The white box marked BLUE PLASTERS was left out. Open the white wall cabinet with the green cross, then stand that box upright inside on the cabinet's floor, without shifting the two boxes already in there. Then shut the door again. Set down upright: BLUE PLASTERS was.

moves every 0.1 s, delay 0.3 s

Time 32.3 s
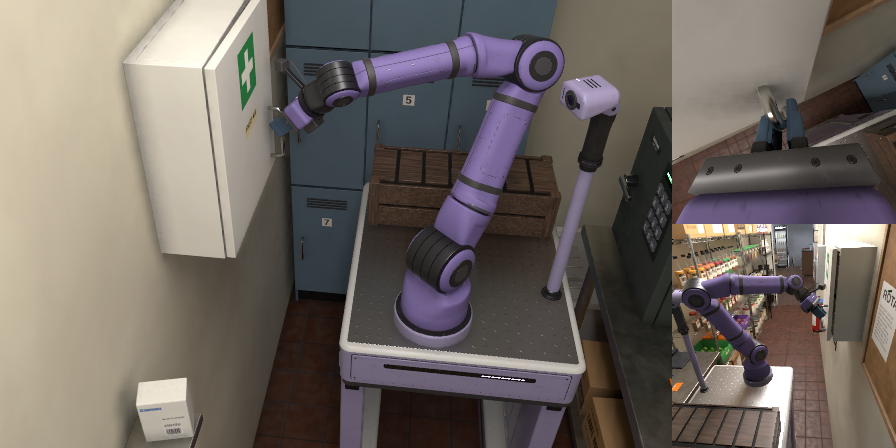C539 R469689568435569531542500591010e603652576

R544500482500507500500e527517506
R547500476500507500500e526518506
R546501473500507500500e519516509
R542501470499507499500e512512507
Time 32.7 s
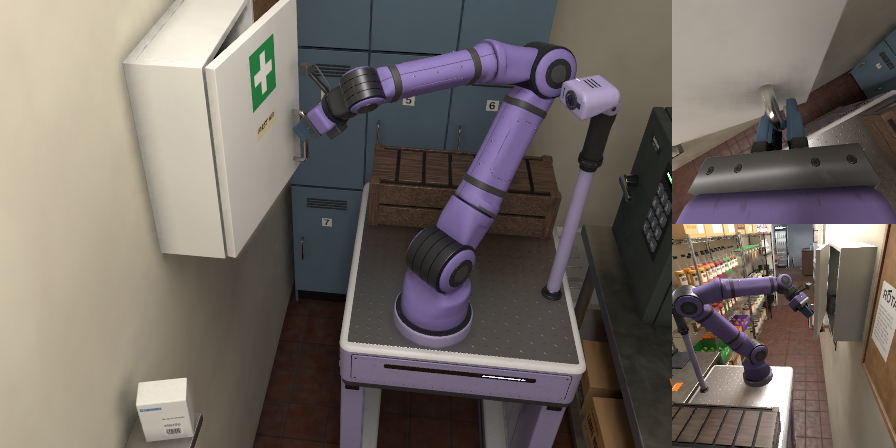C539 R483689563437569536549500587010e611658580

R540501467499507499500e505507507
R537501464500507499500e497502508
R534501462500507500500e490497506
R531501460500507499500e484490501
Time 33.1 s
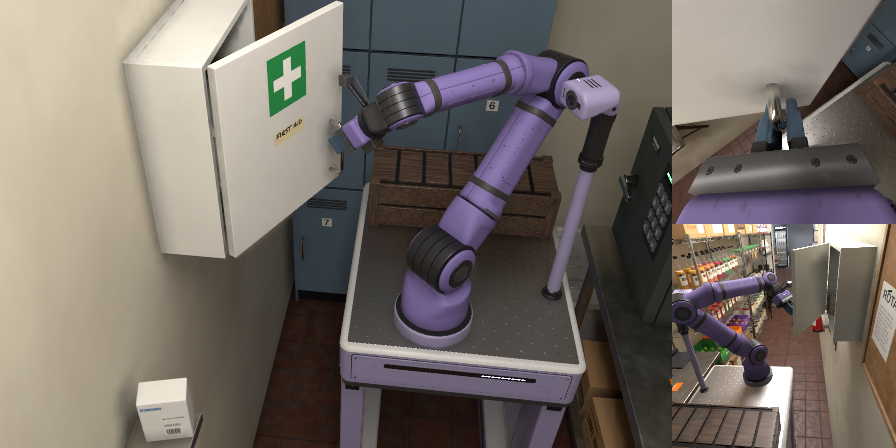C539 R505689549442569543560500580010e621665583

R529501457499507499500e481485494
R525501455499506499500e478481487
R522501454500506499500e478478478
R518501452500507499500e480477470
